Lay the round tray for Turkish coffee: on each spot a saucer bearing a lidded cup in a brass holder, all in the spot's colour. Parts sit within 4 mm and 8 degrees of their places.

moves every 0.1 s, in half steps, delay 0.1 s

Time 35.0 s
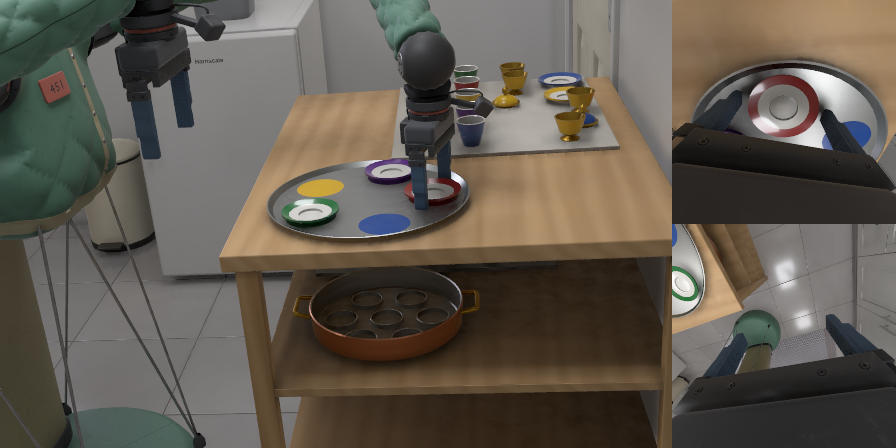C524 R439593533500600500480500402110e340575466 L526648607500600500461500408110e496556725

L514442527e494476511
L528434545500502500500
L541446567500504500500
L553464581500504500500e495502547
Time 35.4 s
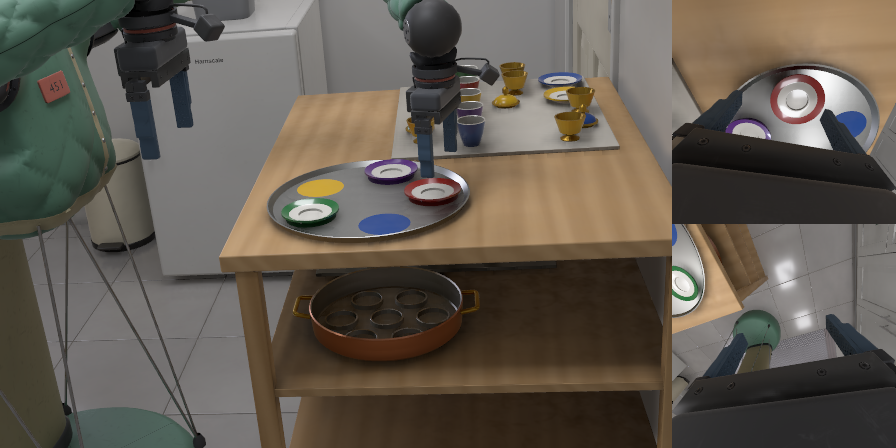C524 R439593533500600500480500402110e340575466 L531636614500600500460500409110e495550731

L558482588500504500500e495510547
L556492586500506500500e496516543
L555496588e496520543
L557494589500504500500e496518540
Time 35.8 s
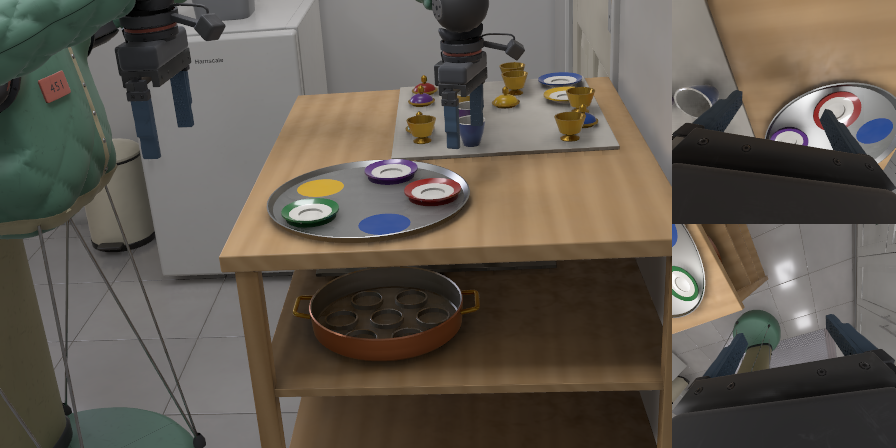C524 R439593533500600500480500402110e340575466 L544633633500600500456500410110e493550744

L557496589500506500500e496520537
L557498589e495520535
L557498589501504498500e495516529
L557496589501506498500e496520527
